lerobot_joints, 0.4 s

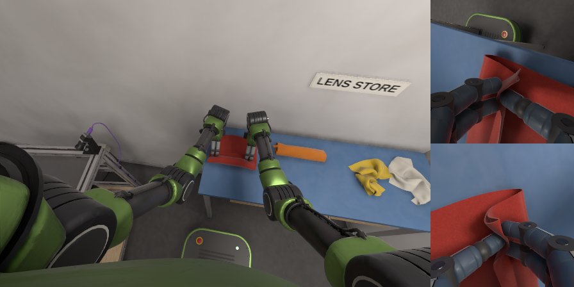R joints -15 25 67 -6 -85 -159, 539 -88 880, -53 0 -85, -84 13 53, 0, tips 0 -6 142, 12 6 145, -12 7 145. L joints -15 24 67 -7 -86 -158, 537 89 880, -53 0 -85, 84 13 -53, 0, tips 0 6 141, 12 -9 145, -12 -8 144. Torso joints 720. Base. Camera 102 11 1710, 51 9 -86, 17 -99 0
{"right_j1.pos": -15.3, "right_j2.pos": 24.5, "right_j3.pos": 67.2, "right_j4.pos": -6.5, "right_j5.pos": -85.3, "right_j6.pos": -158.6, "right_grip.pos": 0, "right_thumb_x.pos": 0.0, "right_thumb_y.pos": -5.8, "right_thumb_z.pos": 142.2, "right_index_x.pos": 11.5, "right_index_y.pos": 6.4, "right_index_z.pos": 144.9, "right_middle_x.pos": -11.5, "right_middle_y.pos": 6.7, "right_middle_z.pos": 145.2, "left_j1.pos": -15.4, "left_j2.pos": 24.5, "left_j3.pos": 67.1, "left_j4.pos": -6.8, "left_j5.pos": -85.5, "left_j6.pos": -158.3, "left_grip.pos": 0, "left_thumb_x.pos": 0.0, "left_thumb_y.pos": 6.1, "left_thumb_z.pos": 141.4, "left_index_x.pos": 11.5, "left_index_y.pos": -8.8, "left_index_z.pos": 144.7, "left_middle_x.pos": -11.5, "left_middle_y.pos": -7.5, "left_middle_z.pos": 144.2, "t1.pos": 719.6, "forward.pos": 0.0, "left.pos": 0.0, "turn_left.pos": 0.0}

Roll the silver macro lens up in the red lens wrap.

{"right_j1.pos": -15.1, "right_j2.pos": 27.2, "right_j3.pos": 61.0, "right_j4.pos": -6.4, "right_j5.pos": -83.8, "right_j6.pos": -158.2, "right_grip.pos": 0, "right_thumb_x.pos": 0.0, "right_thumb_y.pos": 3.6, "right_thumb_z.pos": 137.8, "right_index_x.pos": 11.5, "right_index_y.pos": -2.2, "right_index_z.pos": 140.8, "right_middle_x.pos": -11.5, "right_middle_y.pos": -3.0, "right_middle_z.pos": 141.1, "left_j1.pos": -15.1, "left_j2.pos": 26.9, "left_j3.pos": 61.4, "left_j4.pos": -6.5, "left_j5.pos": -84.1, "left_j6.pos": -158.0, "left_grip.pos": 0, "left_thumb_x.pos": 0.0, "left_thumb_y.pos": -1.2, "left_thumb_z.pos": 137.8, "left_index_x.pos": 11.5, "left_index_y.pos": -1.2, "left_index_z.pos": 141.2, "left_middle_x.pos": -11.5, "left_middle_y.pos": -0.8, "left_middle_z.pos": 141.2, "t1.pos": 719.6, "forward.pos": 0.0, "left.pos": 0.0, "turn_left.pos": 0.0}
